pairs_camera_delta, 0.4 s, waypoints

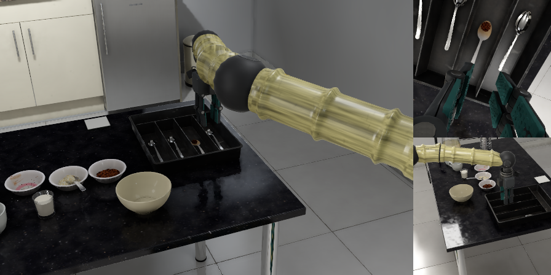R 6 -65 1591, 3 88 47, 91 -22 36, 34. Camera 832, -2 -88 -47

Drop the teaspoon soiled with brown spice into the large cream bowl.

position x=-27 y=+30 z=+39 rotation rx=+0.6 ry=+2.5 rz=+2.2
